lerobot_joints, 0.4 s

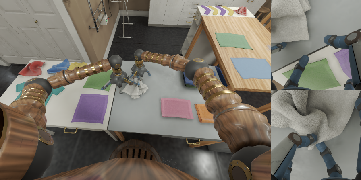R joints 8 70 -101 59 77 -70 28, 760 33 824, 0 0 -100, 89 45 0, 2, tips 0 -9 178, 115 0 177, 0 13 178, -115 0 177. L joints 51 62 -99 112 60 -93 77, 586 168 913, 0 0 -100, -97 -25 0, 58, tips 0 39 179, 146 0 158, 0 -39 179, -144 0 160. Torso joints 442. Base. Head 5 58. Camera 107 8 1672, 52 4 -85, 9 -100 0
{"right_j1.pos": 8.2, "right_j2.pos": 69.8, "right_j3.pos": -101.4, "right_j4.pos": 58.9, "right_j5.pos": 77.4, "right_j6.pos": -70.1, "right_j7.pos": 28.0, "right_grip.pos": 1, "right_thumb_x.pos": 0.0, "right_thumb_y.pos": -8.6, "right_thumb_z.pos": 178.0, "right_index_x.pos": 115.2, "right_index_y.pos": -0.3, "right_index_z.pos": 177.3, "right_middle_x.pos": -0.1, "right_middle_y.pos": 12.5, "right_middle_z.pos": 178.0, "right_ring_x.pos": -115.2, "right_ring_y.pos": 0.0, "right_ring_z.pos": 176.7, "left_j1.pos": 50.5, "left_j2.pos": 61.6, "left_j3.pos": -99.3, "left_j4.pos": 111.6, "left_j5.pos": 60.1, "left_j6.pos": -92.7, "left_j7.pos": 77.0, "left_grip.pos": 30, "left_thumb_x.pos": 0.0, "left_thumb_y.pos": 39.0, "left_thumb_z.pos": 179.0, "left_index_x.pos": 145.7, "left_index_y.pos": -0.1, "left_index_z.pos": 157.6, "left_middle_x.pos": 0.1, "left_middle_y.pos": -38.6, "left_middle_z.pos": 178.9, "left_ring_x.pos": -143.8, "left_ring_y.pos": 0.0, "left_ring_z.pos": 159.6, "t1.pos": 442.5, "forward.pos": 0.0, "left.pos": 0.0, "turn_left.pos": 0.0, "pan.pos": 5.0, "tilt.pos": 58.0}

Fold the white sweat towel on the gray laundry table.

{"right_j1.pos": 12.7, "right_j2.pos": 70.9, "right_j3.pos": -101.8, "right_j4.pos": 64.4, "right_j5.pos": 77.0, "right_j6.pos": -71.1, "right_j7.pos": 23.6, "right_grip.pos": 0, "right_thumb_x.pos": 0.0, "right_thumb_y.pos": 21.8, "right_thumb_z.pos": 154.9, "right_index_x.pos": 115.9, "right_index_y.pos": -0.3, "right_index_z.pos": 176.6, "right_middle_x.pos": 0.2, "right_middle_y.pos": -31.1, "right_middle_z.pos": 141.8, "right_ring_x.pos": -115.3, "right_ring_y.pos": 0.0, "right_ring_z.pos": 176.6, "left_j1.pos": 50.6, "left_j2.pos": 61.6, "left_j3.pos": -99.3, "left_j4.pos": 111.7, "left_j5.pos": 60.1, "left_j6.pos": -92.7, "left_j7.pos": 77.0, "left_grip.pos": 30, "left_thumb_x.pos": 0.0, "left_thumb_y.pos": 39.1, "left_thumb_z.pos": 178.9, "left_index_x.pos": 145.4, "left_index_y.pos": -0.1, "left_index_z.pos": 158.0, "left_middle_x.pos": 0.1, "left_middle_y.pos": -38.4, "left_middle_z.pos": 179.0, "left_ring_x.pos": -146.8, "left_ring_y.pos": 0.0, "left_ring_z.pos": 157.0, "t1.pos": 442.6, "forward.pos": 0.0, "left.pos": 0.1, "turn_left.pos": 0.0, "pan.pos": 4.9, "tilt.pos": 58.0}
